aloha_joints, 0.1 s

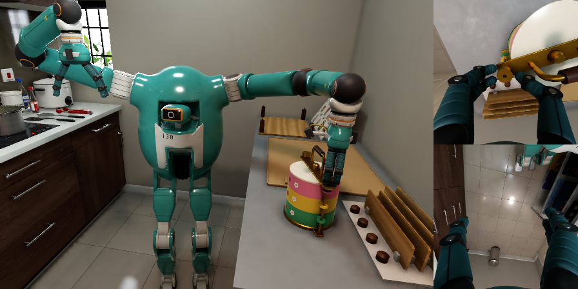R joints 109 95 -56 119 128 -112 -31, 288 -301 357, 0 0 -100, 0 100 0, 126, tips 0 -75 146, 12 74 147, -12 74 147. L joints 96 67 -79 55 -80 95 165, 566 425 191, -1 0 -100, -91 42 1, 31, tips 0 25 146, 12 -23 146, -12 -23 147. Torso joints 482. Base. Camera 1173 67 519, -93 8 -36, 7 100 3
[1.671, 1.165, -1.376, 0.966, -1.393, 1.655, 2.876, 0.25, 0.000, 0.025, 0.146, 0.012, -0.023, 0.146, -0.012, -0.023, 0.147, 1.894, 1.657, -0.979, 2.074, 2.240, -1.962, -0.545, 1.00, 0.000, -0.075, 0.146, 0.012, 0.074, 0.147, -0.012, 0.074, 0.147, 0.482, 0.000, 0.000, 0.000]

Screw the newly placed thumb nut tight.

[1.670, 1.163, -1.377, 0.962, -1.394, 1.655, 2.870, 0.24, 0.000, 0.025, 0.145, 0.012, -0.024, 0.146, -0.012, -0.023, 0.146, 1.894, 1.658, -0.979, 2.074, 2.240, -1.962, -0.545, 1.00, 0.000, -0.075, 0.146, 0.012, 0.074, 0.147, -0.012, 0.074, 0.147, 0.482, 0.000, 0.000, 0.000]
